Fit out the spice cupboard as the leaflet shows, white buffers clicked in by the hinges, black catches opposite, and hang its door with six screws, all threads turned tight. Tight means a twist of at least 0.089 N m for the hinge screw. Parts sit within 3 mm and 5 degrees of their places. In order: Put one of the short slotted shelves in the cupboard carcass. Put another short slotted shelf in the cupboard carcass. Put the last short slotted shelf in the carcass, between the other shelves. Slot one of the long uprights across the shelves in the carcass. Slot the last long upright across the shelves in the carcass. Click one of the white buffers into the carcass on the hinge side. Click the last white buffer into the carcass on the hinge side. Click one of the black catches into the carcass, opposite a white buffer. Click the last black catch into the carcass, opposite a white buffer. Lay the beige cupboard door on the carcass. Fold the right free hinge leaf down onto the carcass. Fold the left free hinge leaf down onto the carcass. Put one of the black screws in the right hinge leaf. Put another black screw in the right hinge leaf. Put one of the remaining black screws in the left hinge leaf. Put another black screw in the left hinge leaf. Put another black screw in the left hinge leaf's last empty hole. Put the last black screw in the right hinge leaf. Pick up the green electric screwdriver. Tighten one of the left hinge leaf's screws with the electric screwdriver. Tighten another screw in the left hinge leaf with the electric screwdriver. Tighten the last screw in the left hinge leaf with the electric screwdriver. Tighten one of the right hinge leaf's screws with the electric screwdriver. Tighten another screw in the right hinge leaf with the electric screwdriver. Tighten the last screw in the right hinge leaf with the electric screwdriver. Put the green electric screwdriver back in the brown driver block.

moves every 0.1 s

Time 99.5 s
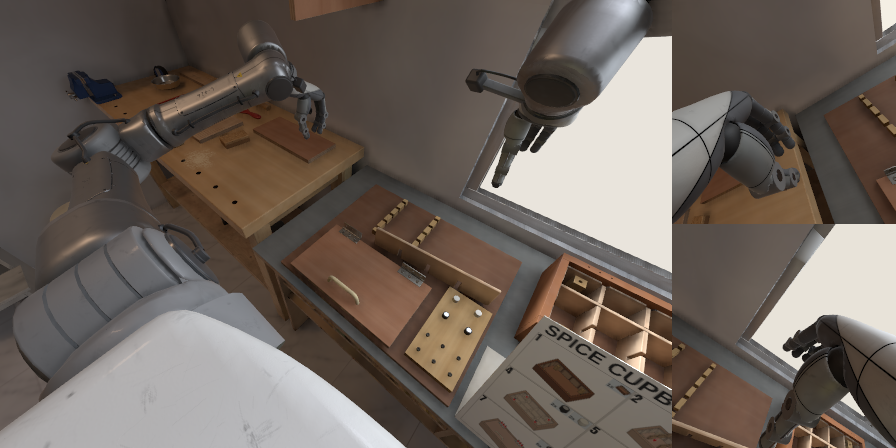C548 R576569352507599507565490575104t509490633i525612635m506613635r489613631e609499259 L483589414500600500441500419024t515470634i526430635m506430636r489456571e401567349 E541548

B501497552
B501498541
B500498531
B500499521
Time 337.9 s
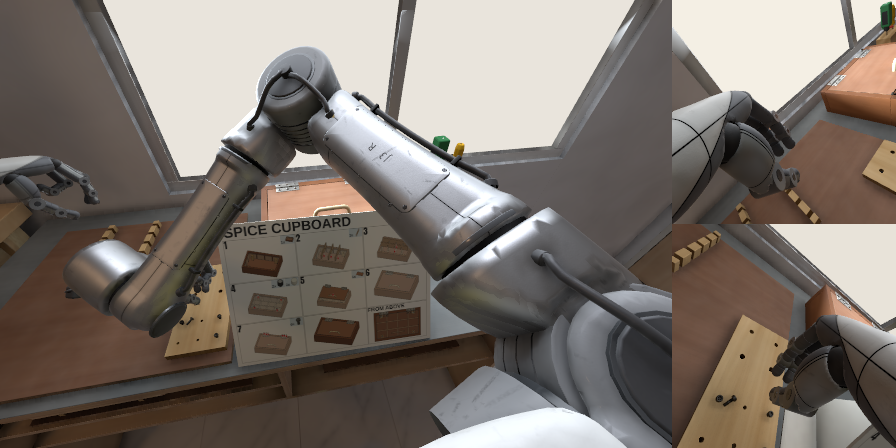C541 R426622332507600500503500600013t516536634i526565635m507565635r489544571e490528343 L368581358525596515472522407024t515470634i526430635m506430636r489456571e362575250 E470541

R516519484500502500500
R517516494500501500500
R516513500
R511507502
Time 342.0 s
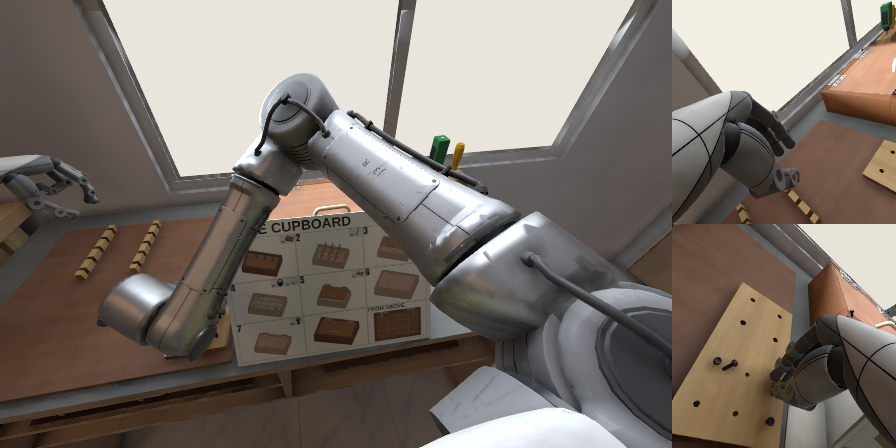C541 R433633328507600500505500600000t517542634i526558636m507559635r489544568e490534344 L368581358525596515472522407024t515470634i526430635m506430636r489456571e362575250 E470541

R502489500t500502500m499498500
R502491500
Ri500499500m500499500
R501498499i500498500m500499500
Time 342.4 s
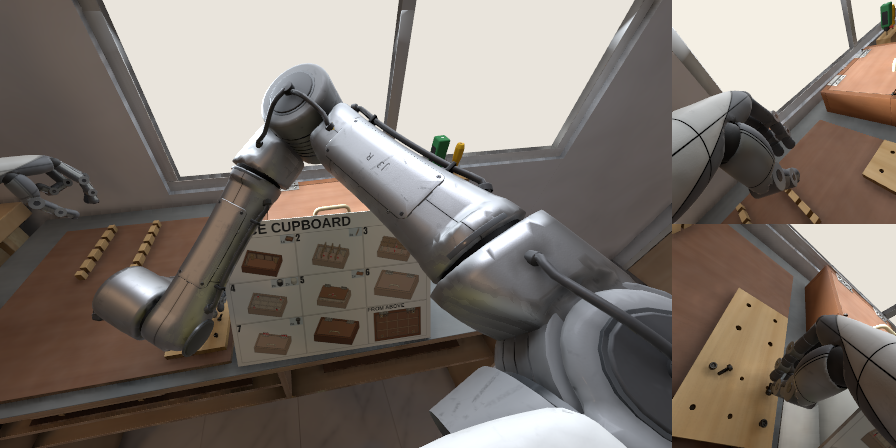C541 R433629328507600500505500600000t517544634i525557635m506557635r489544568e491532344 L368581358525596515472522407024t515470634i526430635m506430636r489456571e362575250 E470541

Rt500501500
Ri500498499m500499500
Rt500502499m500499500
hold
hold
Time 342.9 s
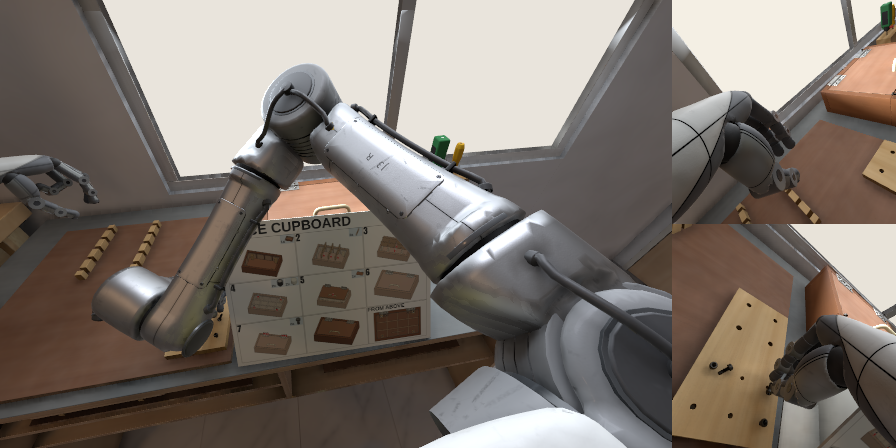C541 R433629328507600500505500600000t518544634i526556635m507556635r489544568e491532344 L368581358525596515472522407024t515470634i526430635m506430636r489456571e362575250 E470541

R492498498501494501500t500501500
R483497496501488502500t499497500i500503500m500504500r500500501
R478497495501484503500t499493500i500507500m500508500r500500503
R477497495501483503500t499492500i500508500m500508500r500500504
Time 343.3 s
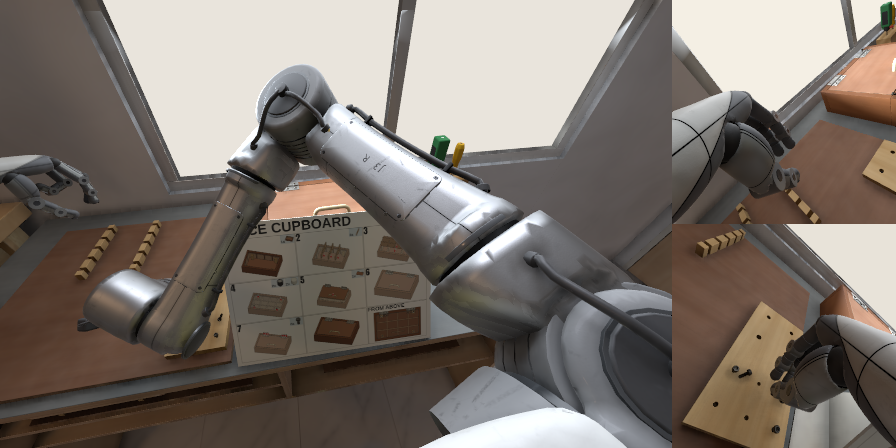C541 R426629327505600502488499599004t517540634i526560635m507561635r489544570e489532343 L368581358525596515472522407024t515470634i526430635m506430636r489456571e362575250 E470541

R480498496501483503500
R482500496501483503500
R484501496501482503500e501501501
R486502497501482503500e501502501
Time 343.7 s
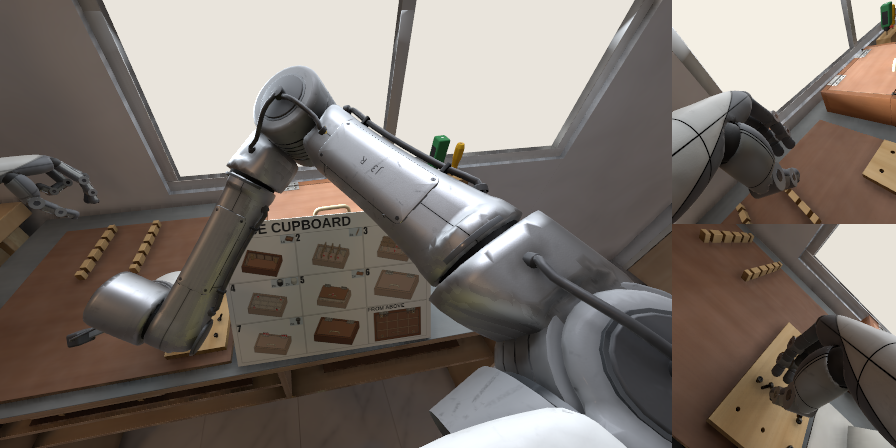C541 R417629325501600504463496593012t516536634i526564635m507564635r489544572e489532343 L368581358525596515472522407024t515470634i526430635m506430636r489456571e362575250 E470541

R489502497501484503500e503504503
R491502498501487503500e504505504
R495501499501492503500
hold
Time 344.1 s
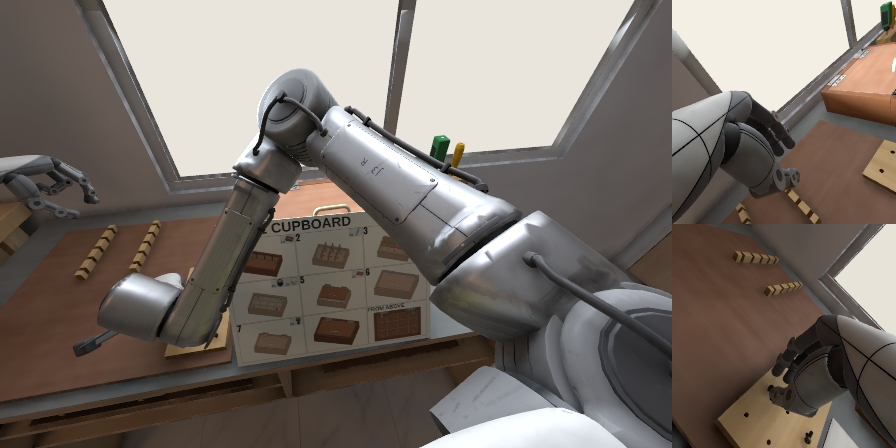C541 R414630325497600506449493586012t516536634i526564635m507565635r489544572e489533343 L368581358525596515472522407024t515470634i526430635m506430636r489456571e362575250 E470541

hold
hold
R502504500
R501509500499500500500
R501510500
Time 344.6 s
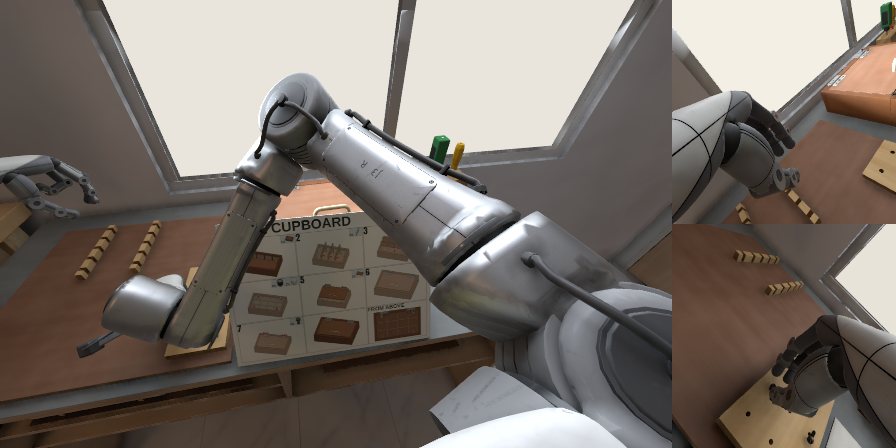C541 R414632325497600505450494586012t516536634i526564635m507565635r489544572e490535344 L368581358525596515472522407024t515470634i526430635m506430636r489456571e362575250 E470541

R501509500
R501506500
R501504499
R502502499
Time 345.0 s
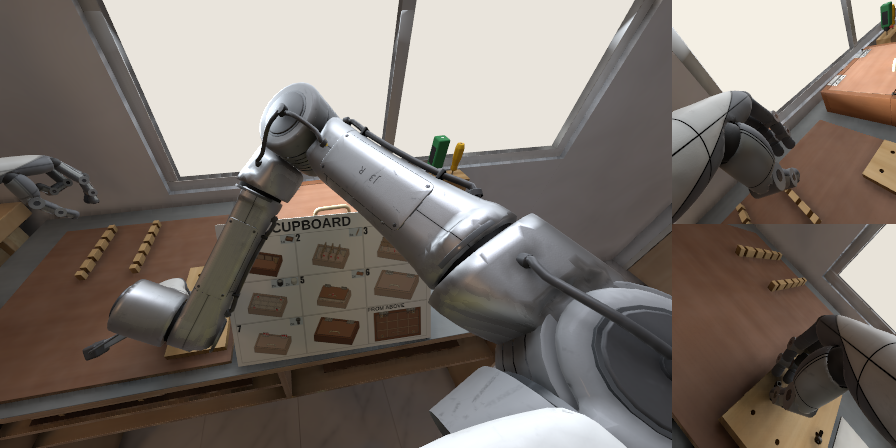C541 R413635325497600505449494586012t516536634i526564635m507565635r489544572e489537344 L368581358525596515472522407024t515470634i526430635m506430636r489456571e362575250 E470541

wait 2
Rt500500501
hold
Rt500499501
hold
R501499501497501498500
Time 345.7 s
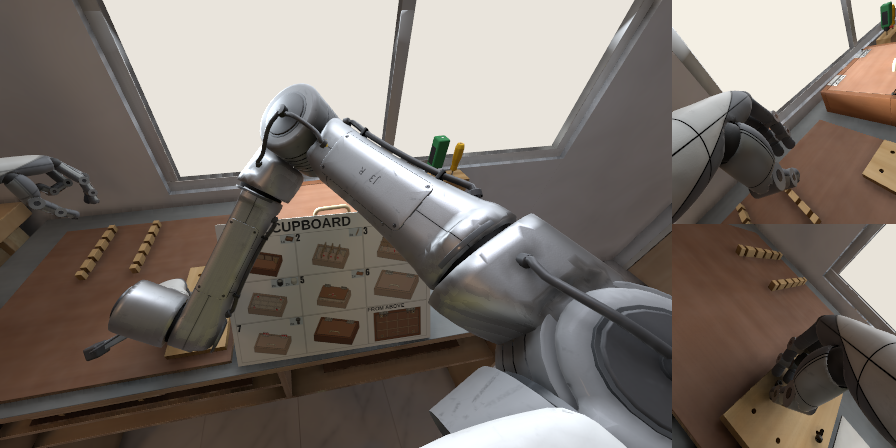C541 R414635325497600504449495586011t516537634i526564635m507565635r489544572e489537344 L368581358525596515472522407024t515470634i526430635m506430636r489456571e362575250 E470541

R501498501495501497500
R501499501496500498500
hold
hold
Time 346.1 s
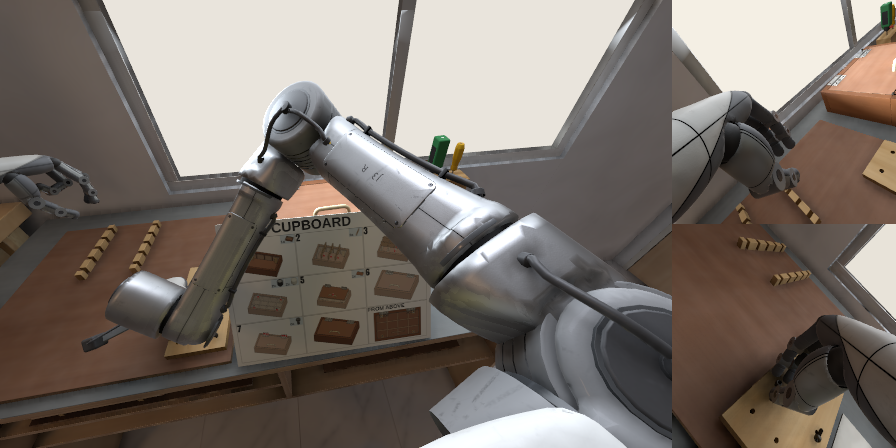C541 R414635325500600499450500587012t516536635i526564635m507565635r489544572e490537345 L368581358525596515472522407024t515470634i526430635m506430636r489456571e362575250 E470541

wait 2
Rt501505499i500498500m500497500
Rt501506499i500496500m500496500
Rt501506500
Ri500496500m500496500
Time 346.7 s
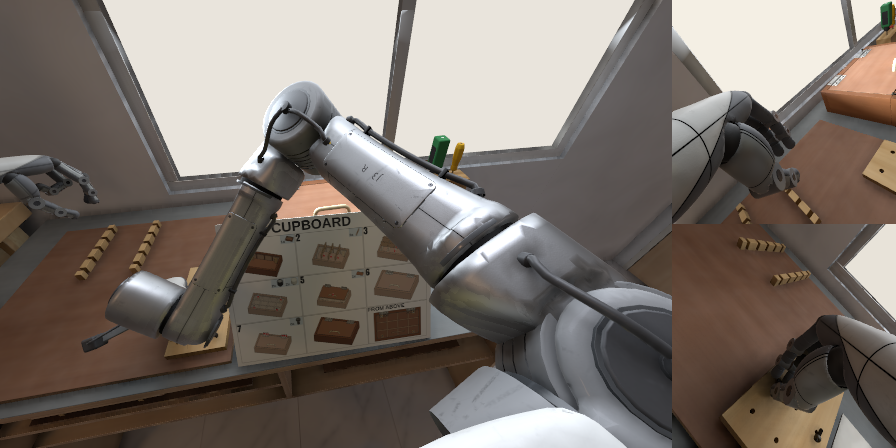C541 R414635325500600500450500587004t517541634i526561635m507561635r489544572e490537345 L368581358525596515472522407024t515470634i526430635m506430636r489456571e362575250 E470541

Rt500503500i500496500m500496500
Ri500495500m500496500
Rt500502499i499500500m501500500
Rt500504499i499500500r500500498
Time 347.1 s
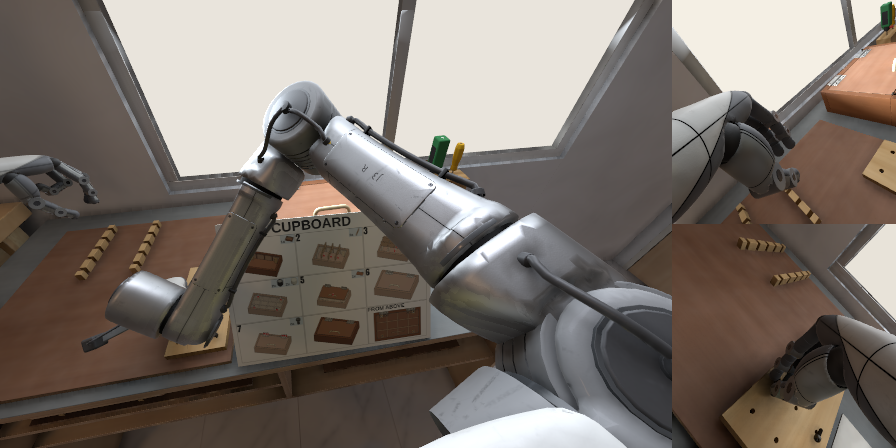C541 R414635325500600500450500587000t517542635i526558636m507558635r489544572e490537345 L368581358525596515472522407024t515470634i526430635m506430636r489456571e362575250 E470541

Ri499500499m500500499r500500497
Ri500497499m499498499r500500497
Rr500500498
hold
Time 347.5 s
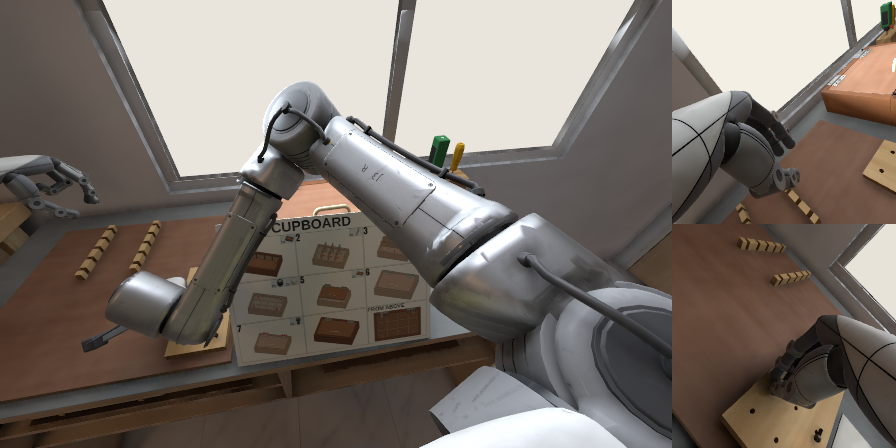C541 R414635325500600500450500587000t517543635i526559635m506559635r489544568e490537345 L368581358525596515472522407024t515470634i526430635m506430636r489456571e362575250 E470541

hold
hold
R501498500
R501496500e498496498
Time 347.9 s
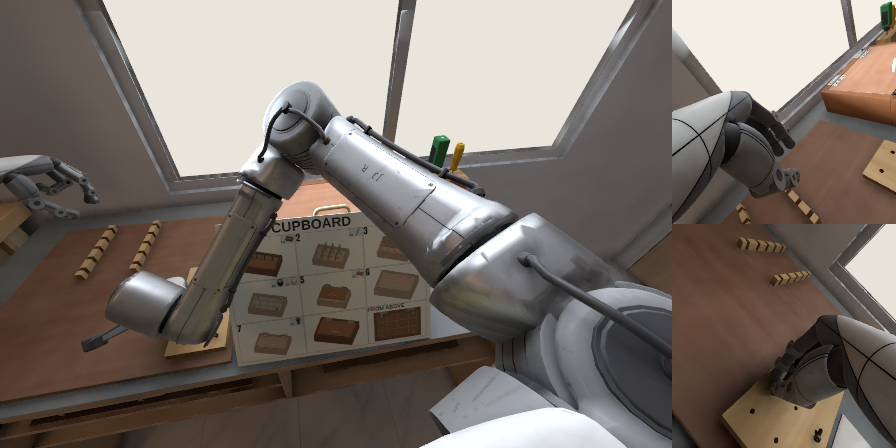C541 R414635325500600500450500587000t517543635i526559635m506558635r489544568e490537345 L368581358525596515472522407024t515470634i526430635m506430636r489456571e362575250 E470541

R502495499
hold
R501498500
hold
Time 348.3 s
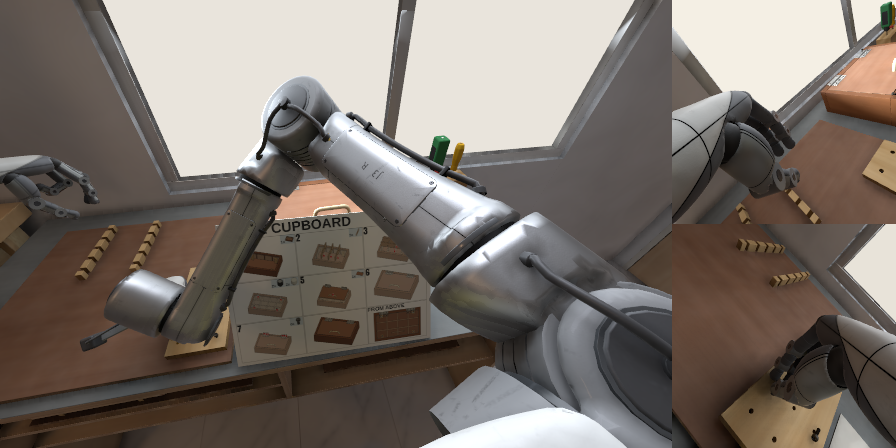C541 R414634325500600500450500587000t517543635i526558635m506558635r489544568e490535344 L368581358525596515472522407024t515470634i526430635m506430636r489456571e362575250 E470541

R501499500
hold
hold
R501496500
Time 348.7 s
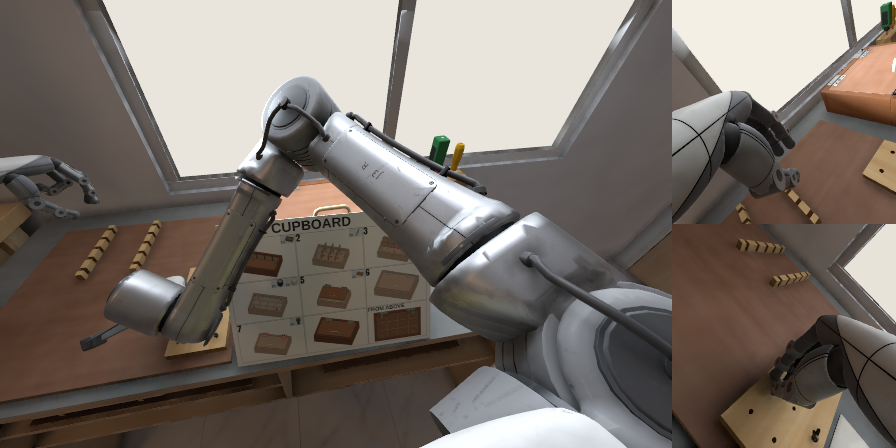C541 R414634325500600500450500587000t517543635i526558635m506558635r489544568e490535344 L368581358525596515472522407024t515470634i526430635m506430636r489456571e362575250 E470541

R501493500
R501490500
R502489499
R502492499
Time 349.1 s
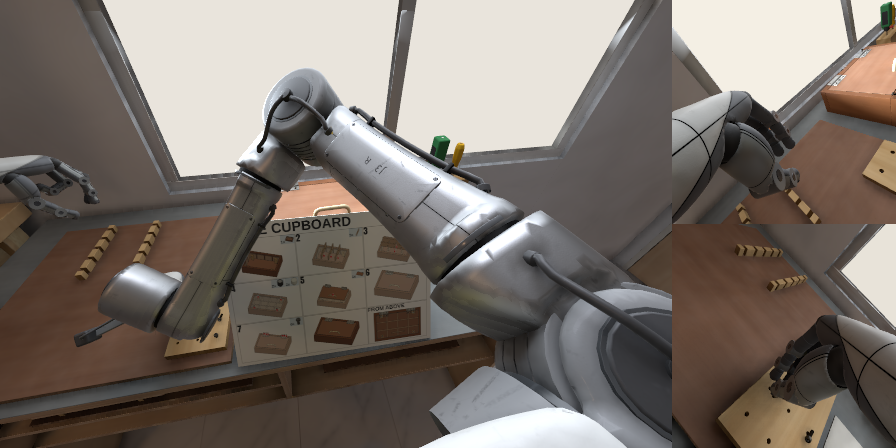C541 R414630325499600500450500587000t517543635i526558635m506558635r489544568e491533345 L368581358525596515472522407024t515470634i526430635m506430636r489456571e362575250 E470541

hold
hold
R502487504
R503475510500501500500
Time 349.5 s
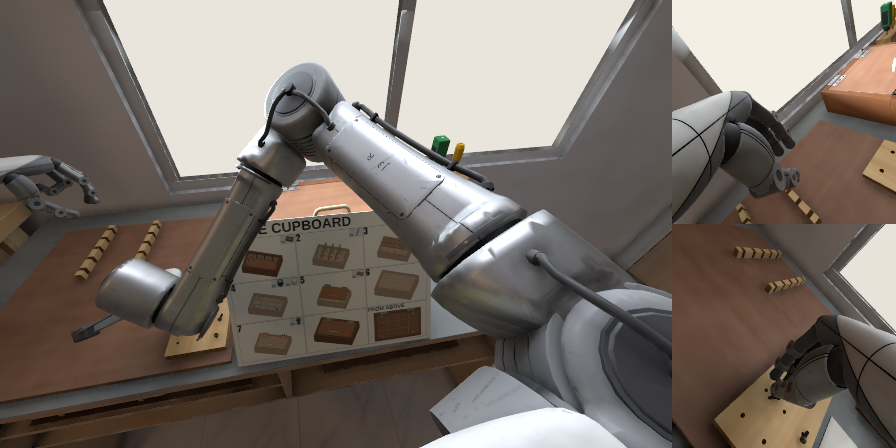C541 R414627326500600500450500587000t517543635i526558635m506558635r489544568e492531345 L368581358525596515472522407024t515470634i526430635m506430636r489456571e362575250 E470541

R505466519e515474503
R507464526500502499500
R508463533500503500500
R509464536500503500500
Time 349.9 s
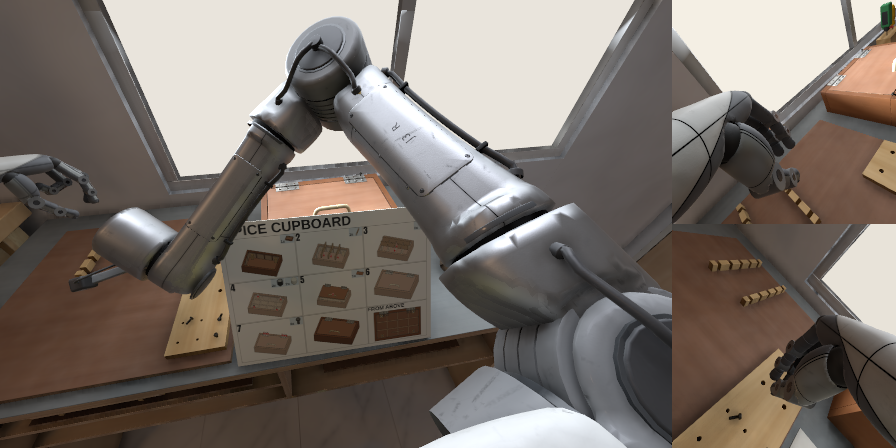C541 R416613338500600500453500588000t517543635i526558635m506558635r489544568e500520347 L368581358525596515472523407024t515470634i526430635m506430636r489456571e362575250 E470541

R511464540500503500500
R513464542500503500500e527479505
R517467543501503500500e528481505
R521470544501503500500e530484505
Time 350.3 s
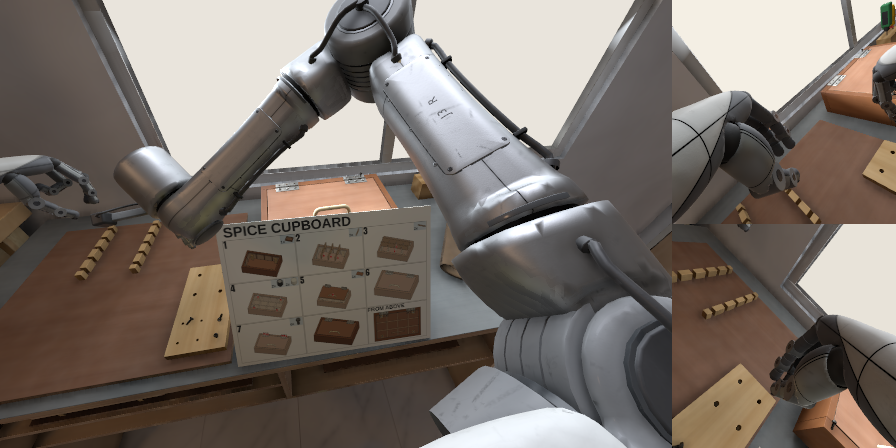C541 R422599355500600500456500590000t517543635i526558635m506558635r489544568e512511349 L368581358525596515472522407024t515470634i526430635m506430636r489456571e362575250 E470541

R526475546500504500500e532489506
R529479547500503500500
R533484545501503500500
R536490544
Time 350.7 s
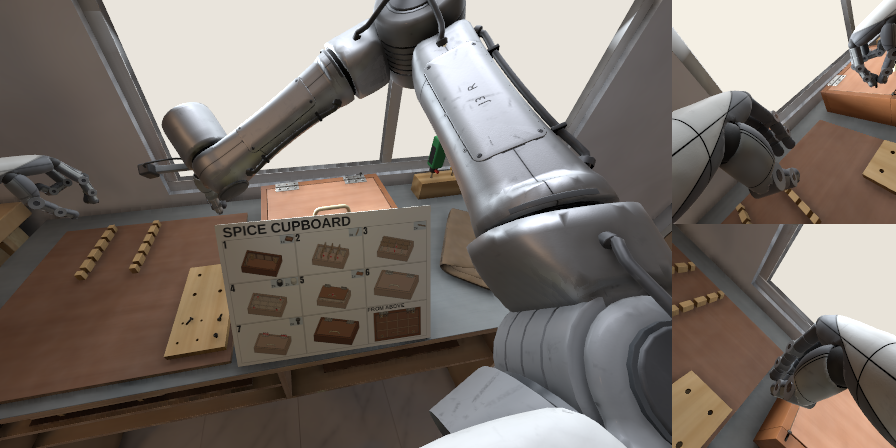C541 R433591374500600500460500592000t517543635i526558635m506558635r489544568e527507352 L368581358525596515472522407024t515470634i526430635m506430636r489456571e362575249 E470541

R539495543500502500500e535503507
R541500541500502500500e533503505
R542503539500502500500e533506505
R543506538501502500500e532510505
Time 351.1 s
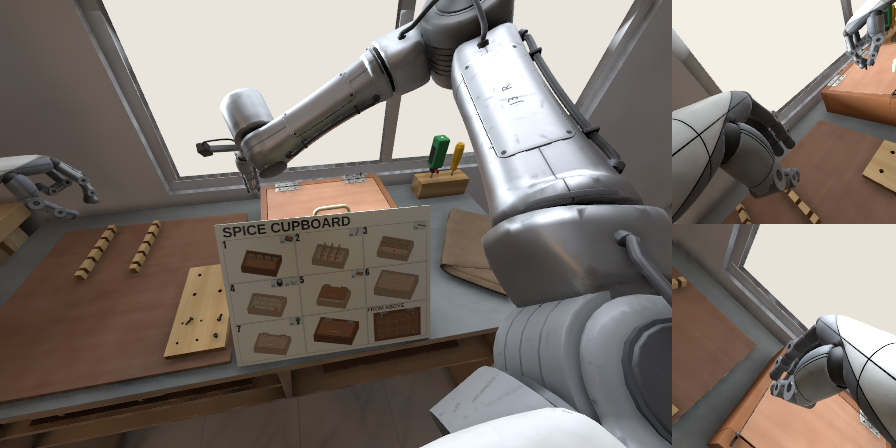C541 R450592391500600500463500593000t517543635i526558635m506558635r489544568e542508354 L368581358525596515472522407024t515470634i526430635m506430636r489456571e361575249 E470541

R544507538501502500500e531511504
R544508537e529511503
R544508537500502500500e527510502
R543508537e524510501
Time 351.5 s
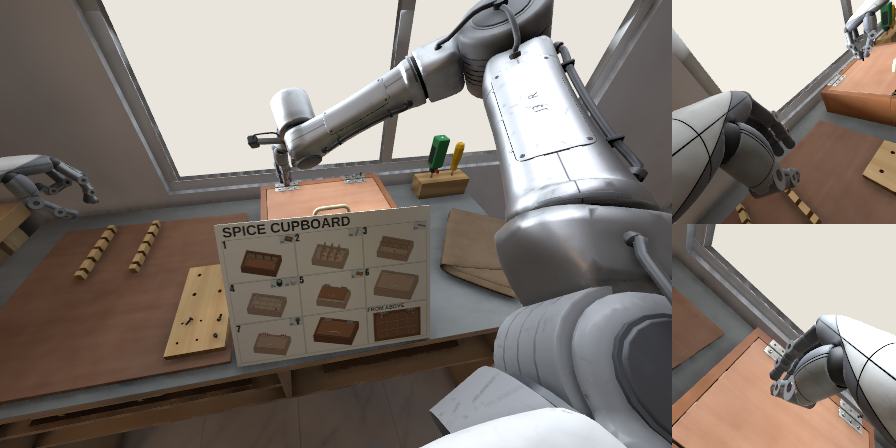C541 R467595407500600500465500594000t517543635i526558635m506558635r489544568e555512355 L368581358525596515472522407024t515470634i526430635m506430636r489456571e361575249 E470541

R543508537500502500500e522511501
R543508537e520512501
R543507537501502500500e517510500
R544508537e514510500
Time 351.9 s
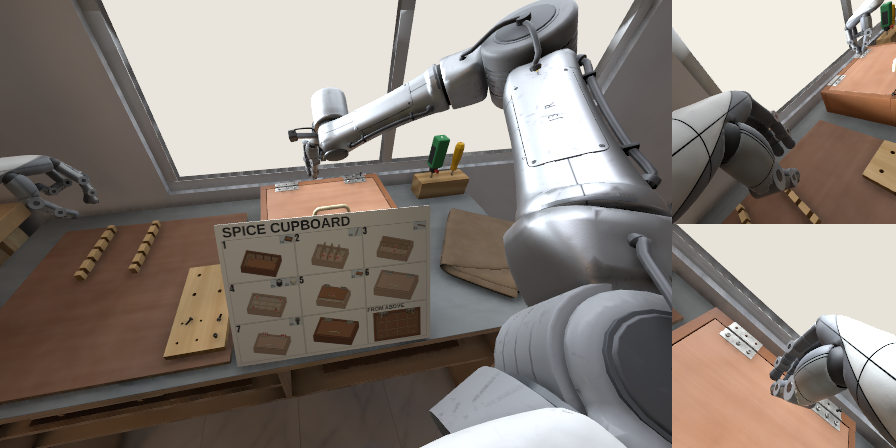C541 R485599423500600500467500594000t517543635i526558635m506558635r489544568e565515355 L368581358525596515472522407024t515470634i526430635m506430636r489456571e361575249 E470541

R543507537501502500500
R543508536
R540508534500501500500
R538508532500501500500e500509503
